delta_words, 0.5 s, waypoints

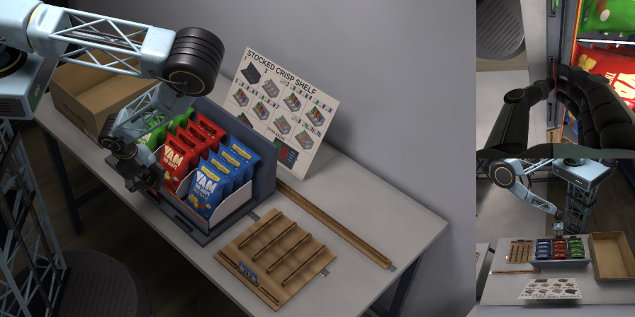R -280 1407 1256, 19 96 19, 69 -27 67, 0, tips 0 -12 176, 30 9 178, 0 9 178, -30 10 178. Base. Camera 1472, 0 72 70, 100 0 0

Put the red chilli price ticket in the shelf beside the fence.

R left 2 down 4 near 1 tipaway 1 tipright 2t500510496i500495498m500494498r500496498 B500500500
